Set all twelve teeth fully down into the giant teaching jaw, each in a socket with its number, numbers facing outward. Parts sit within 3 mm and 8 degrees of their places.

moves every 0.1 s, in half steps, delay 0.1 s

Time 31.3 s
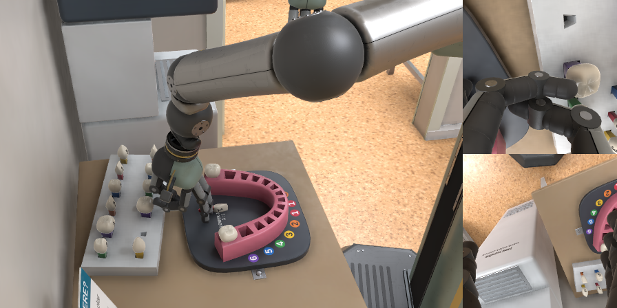C539 R541629501501600500488500401126t500425645i523574647m500574647r477574647e538532570 L475684439479597510407477528041t500481624i523518616m500423645r477423645e528572383

L502492538504534509500
L504494526502524506500
L505496517502514504500
hold
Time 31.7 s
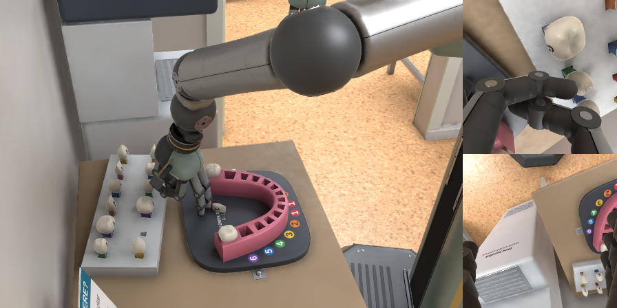C539 R541628501501600500488500401126t500425645i523574647m500574647r477574647e538532570 L474683446477596517417471547041t500481624i523518616m500423645r477423645e527571384

L503498503500502500500
hold
hold
L502484499t500517512i500479522m500505501r500475484
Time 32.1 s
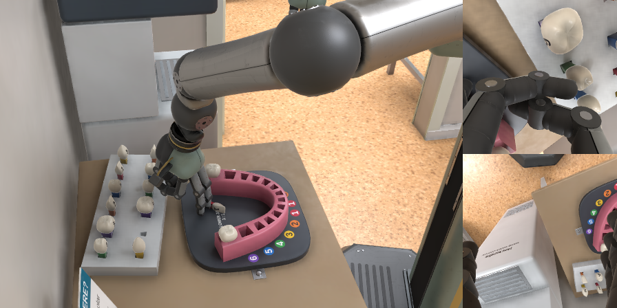C539 R541628501501600500488500401126t500425645i523574647m500574647r477574647e538532570 L475683447477596518418471549041t500481624i523518616m500423645r477423645e527571384

L503466501t500543521i500414532m500508501
L503442501500502500500i500382508m500510501r500480486
L505428502501506502500m500510500
L509436501498514505500t500515504m500511500
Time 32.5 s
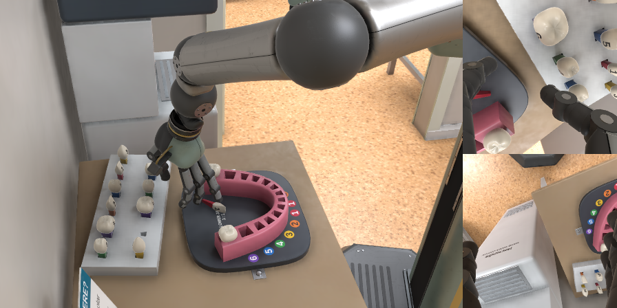C539 R541628501501600500488500401126t500425645i523574647m500574647r477574647e538532570 L474674447477596518418471550064t500515642i523427647m500433647r477399631e529567382

L519458499495528509500m500511500
L524478496491542515500m500511500
L531492496488552518500m500511500e522506474
L533498495487558521500m500511500
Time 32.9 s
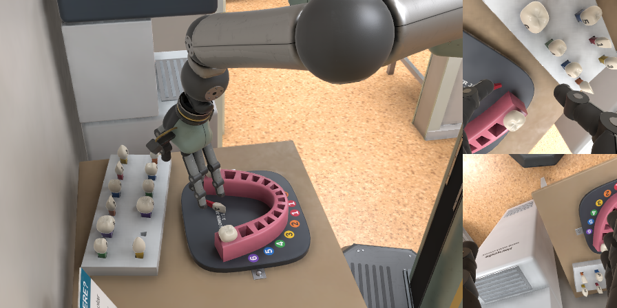C539 R541628501501600500488500401126t500425645i523574647m500574647r477574647e538532570 L478666446473594520436467570060t500524645i523398629m500446647r477398629e533562377

L535500495487562521500m500511500
L535498496486562523500m500511500e527512472
L537498496484560524500m500512500e534518467
L536500494484558524500m500512500e535514469
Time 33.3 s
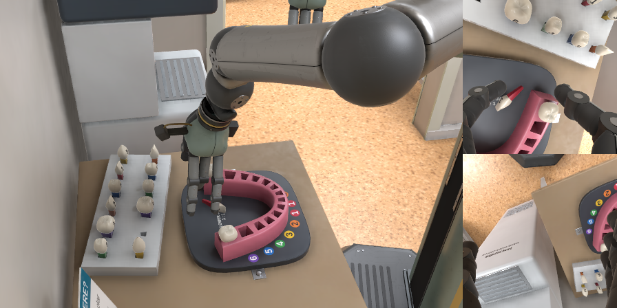C539 R541628501501600500488500401126t500425645i523574647m500574647r477574647e538532570 L486667445468592524480469593047t500524645i523398629m500459647r477398629e539565370

L535502495484560524500m500512500e534514471
L535508496482560525500m500512500e534526471
L535516495480556525500t500497499i500500501m500504499r500500501e533528476
L530522494481552523500t500490497i500503503m500513496r500503503
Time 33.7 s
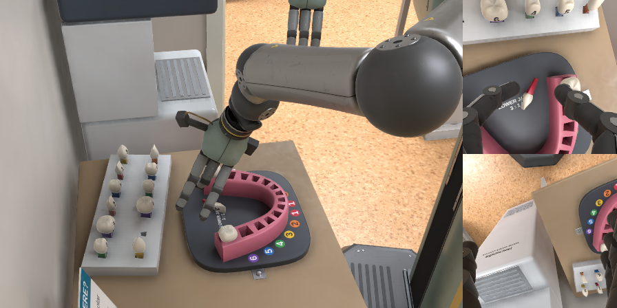C539 R541628501501600500488500401126t500425645i523574647m500574647r477574647e538532570 L493668444463589528528482594033t500524645i523398629m500473647r477398629e547569363

L527526498484544519500t500501500i500500501m500502500r500500501
L519520499489532515500t500499500m500504500
L513512499493520509500t500505502m500498502r500499499
L507504501r500499499
